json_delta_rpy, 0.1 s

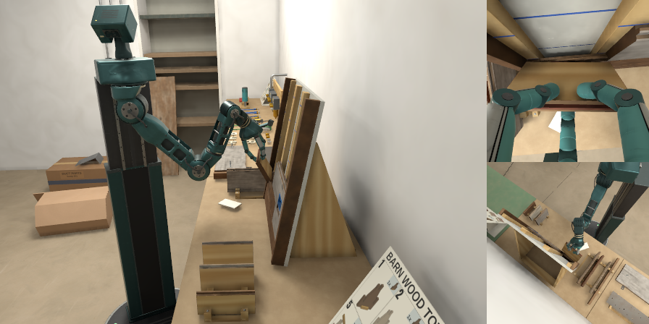R 201 474 1099, 17 29 -94, 51 -84 -16, 24, tips 0 -21 151, 19 11 151, -16 9 158. Base. Camera 1471 -196 1589, -85 40 -34, 43 90 -2

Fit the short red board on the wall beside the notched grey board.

{"arm": {"position": {"x": 0.8, "y": 2.0, "z": -0.7}, "rotation": {"roll": -0.1, "pitch": 0.1, "yaw": 0.9}, "grip": 0.06}}
